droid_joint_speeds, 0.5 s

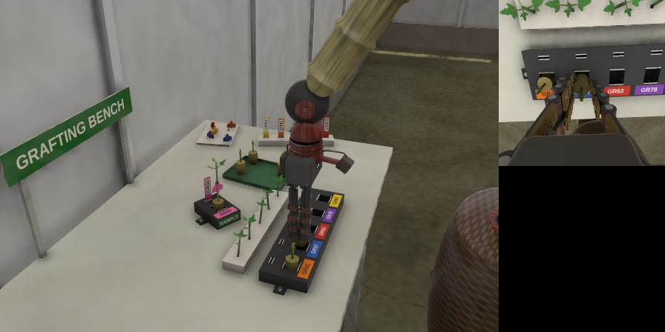R joints -27 6 34 109 0 31 10, 433 206 80, 0 0 -100, 30 -95 0, 25. Torso joints 247. Base. Camera -3 902 669, 56 -68 -48, -77 -63 -1

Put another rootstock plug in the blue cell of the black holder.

[0.00, 0.07, 0.05, -0.03, 0.00, -0.10, 0.00, 0.82, 0.000, 0.000, 0.000, 0.000]
